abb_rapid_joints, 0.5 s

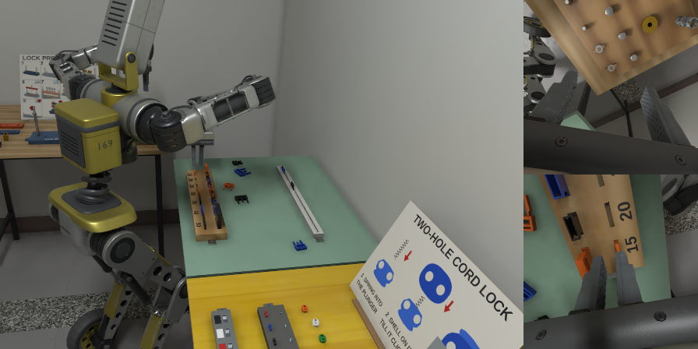R joints 106 15 -114 116 -82 67 42, 321 -22 75, -2 -2 -100, -80 60 0, 12. L joints 90 78 -69 103 -85 110 -54, 381 410 223, 0 0 -100, 98 17 0, 70. Torso joints 330. Base. Camera -660 -1143 790, 69 57 -45, 66 -74 7
T_ROB_R: MoveAbsJ [106.3,15.2,-113.8,115.7,-81.7,67.3,42.3], vmax, fine, tool0;
T_ROB_R: g_MoveTo 12.2;
T_ROB_L: MoveAbsJ [90.1,78.1,-69.4,103.1,-84.9,110.2,-54.1], vmax, fine, tool0;
T_ROB_L: g_MoveTo 69.7;
Set_torso [330.5];
Set_base [0.0,0.0,0.0];

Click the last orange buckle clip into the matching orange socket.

T_ROB_R: MoveAbsJ [103.2,16.1,-116.3,91.1,-64.2,87.0,27.2], vmax, fine, tool0;
T_ROB_R: g_MoveTo 49.3;
